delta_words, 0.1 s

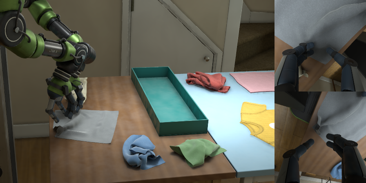R -244 701 1387, 6 100 5, 72 -7 69, 32, tips 0 -25 145, 12 24 147, -12 24 146. L -243 754 1558, 1 100 0, -82 0 -57, 32, tips 0 25 145, 12 -24 146, -12 -24 147. Base. Camera 788, 1 39 92, 100 -4 0

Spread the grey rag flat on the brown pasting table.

R left 2 down 6 away 1 tipnear 1 ccw 9 tipleft 1 open 1t500500500i500500500m500500500 L right 1 down 13 near 1 ccw 1 open 1t500500500i500500500m500499500 B500500500
